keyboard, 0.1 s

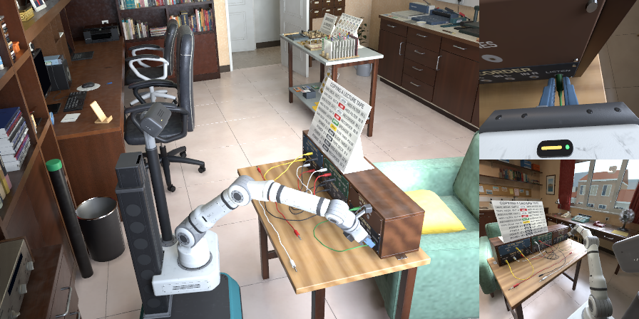R 420 1062 1280, 61 78 15, 23 0 -97, 14. Camera 1862, -3 47 88, 100 7 0

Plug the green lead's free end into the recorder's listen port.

> z10
